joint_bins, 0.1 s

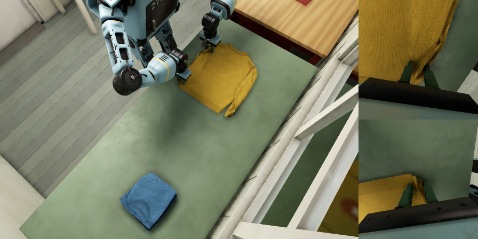R joints 80 42 -110 120 55 -70 -1, 311 -171 15, 4 1 -100, -100 2 -4, 28. L joints 74 30 -103 115 -128 78 1, 320 97 16, 8 0 -100, -100 2 -8, 28. Torso joints 503. Base. Camera 749 -710 1180, -24 28 -93, 80 60 -3

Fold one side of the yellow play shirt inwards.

128 128 128 127 129 128 127 56 128 127 128 127 128 129 128 55 128 128 128 128
